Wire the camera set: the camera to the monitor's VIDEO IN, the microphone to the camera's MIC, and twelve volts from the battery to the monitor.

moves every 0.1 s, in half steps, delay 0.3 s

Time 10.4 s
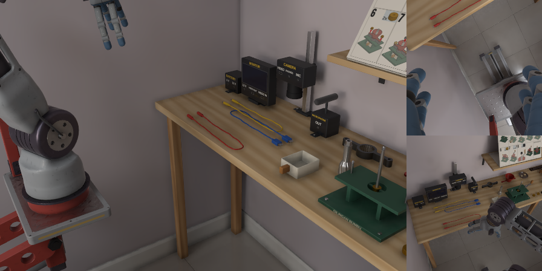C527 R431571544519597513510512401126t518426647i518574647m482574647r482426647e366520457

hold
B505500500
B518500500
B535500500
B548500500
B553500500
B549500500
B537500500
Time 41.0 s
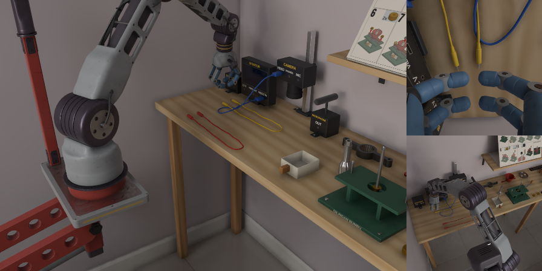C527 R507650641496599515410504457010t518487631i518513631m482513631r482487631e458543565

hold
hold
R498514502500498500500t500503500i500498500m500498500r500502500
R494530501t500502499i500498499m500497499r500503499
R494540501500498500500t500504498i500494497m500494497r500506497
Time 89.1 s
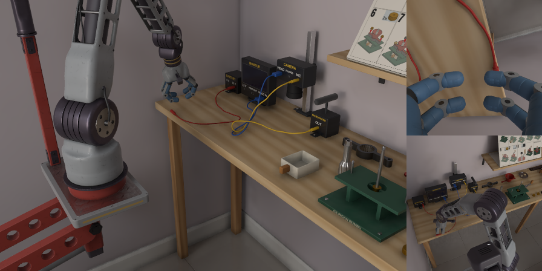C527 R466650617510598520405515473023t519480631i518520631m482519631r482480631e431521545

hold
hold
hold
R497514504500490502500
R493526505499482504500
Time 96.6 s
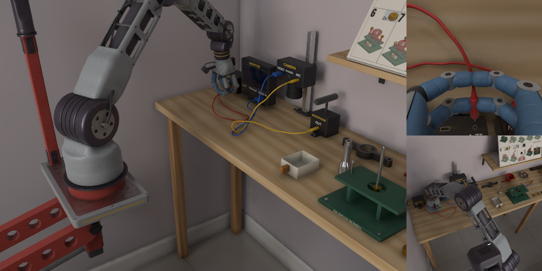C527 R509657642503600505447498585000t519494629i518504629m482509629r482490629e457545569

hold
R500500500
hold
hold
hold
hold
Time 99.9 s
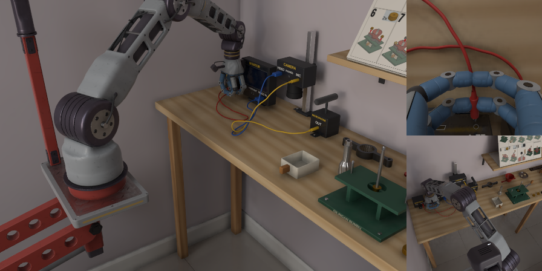C527 R515660646499600499448500585000t519494629i518504629m482509629r482490628e464558576

R507500505
R509500506
R511498506
R511498506
R513498506
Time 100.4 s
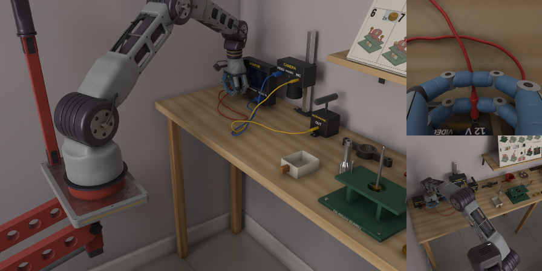C527 R517660647499600499448500586000t519494629i518504629m482509629r482490629e466561577

R515498506
R515496506
R511498506
hold
hold
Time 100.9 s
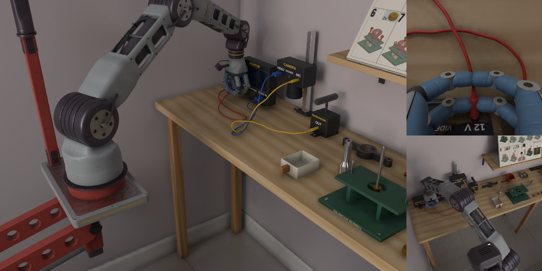C527 R519660648499600499448500585000t519494629i518504629m482509629r482490629e467563578

R506498501
R502498498
R500500498
R498500498
R500500498
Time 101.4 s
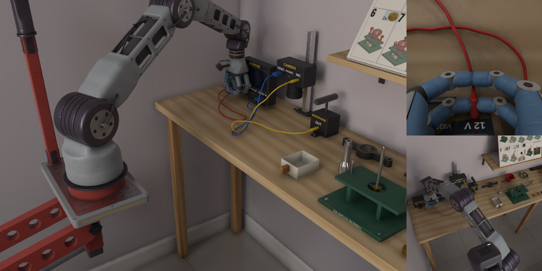C527 R520660649499600499448500585000t519494629i518504629m482510629r482490629e467563578

hold
R502500498
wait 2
Rt499522482i500469469m500468472r500532472
Rt499509492i500484486m500481487r500519487
R500500498t500493499i500506498m500501499r500499499
Rt500488501i500515501m500510502r500491502
Rt500488502i500516501m500511502r500490502
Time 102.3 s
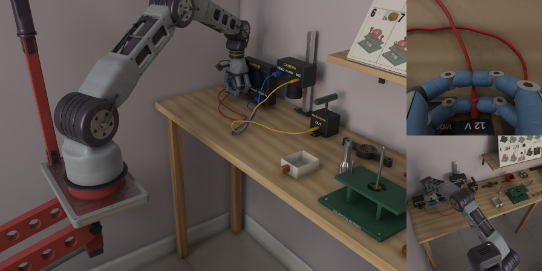C527 R519660648499600499448500585000t519494629i518504629m482510629r482490629e467563578

Rt500492502i500512502m500510502r500491502
Rt500498501i500504501m500503501r500497501
hold
Rt500501500m500498500r500501500
hold
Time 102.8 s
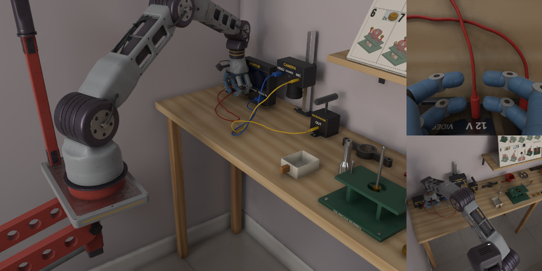C527 R520660648499600499448500586023t518480631i518519630m482520631r482481631e467562578

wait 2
R491474494t500498500i500502500m500502500r500498500
R480448487505500497500t500495500i500505500m500505500r500495500
R469432481521500485500t500492500i500508500m500509500r500492500
R465438478537500473500t500490501i500510500m500511500r500490500
R461446478550500463500t500489504i500511504m500511504r500489504
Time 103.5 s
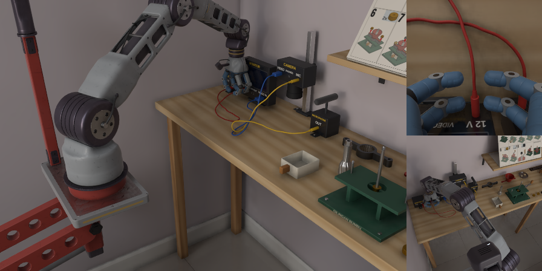C527 R519659648499600499448500586024t518480631i518520631m482520631r482480631e467561577

R463456478555500460500t500489509i500512509m500511509r500488509
R459460477557500459500t500491511i500512512m500511512r500488512
R455460475557500460500t500491510i500511511m500511511r500489511
R455464475545498471500t500492506i500508507m500509507r500492507
R461470476527498484500
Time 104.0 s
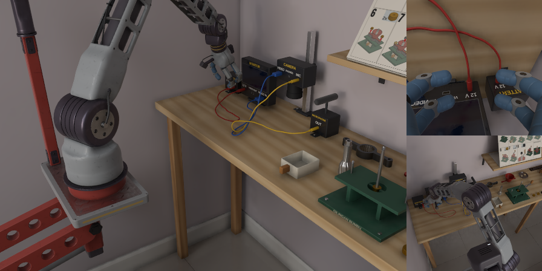C527 R511643643525590536446483582059t518463638i518537638m482537638r482463638e451535559

R476482486511500494500
R491492494504500499500
Rt500499500
R500500500500500500500
hold
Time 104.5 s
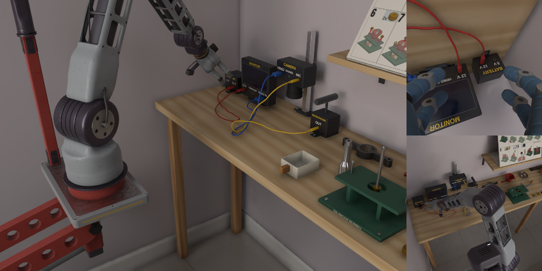C527 R502635639540571558441471575078t519454646i518548647m482548647r482453647e440524546

hold
hold
hold
hold
hold
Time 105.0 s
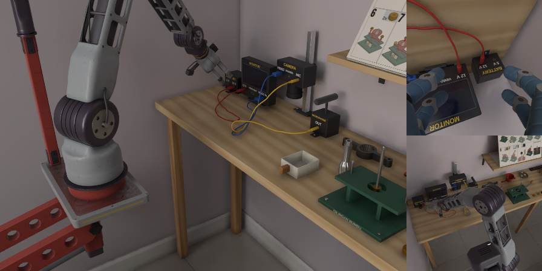C527 R502635639540571559441470575079t519453646i518548647m482548647r482453647e440524546

hold
hold
hold
hold
hold
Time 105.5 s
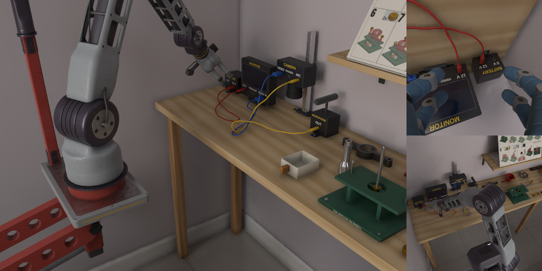C527 R502635639539571559441471575079t519453646i518548647m482548647r482453647e440524546

done
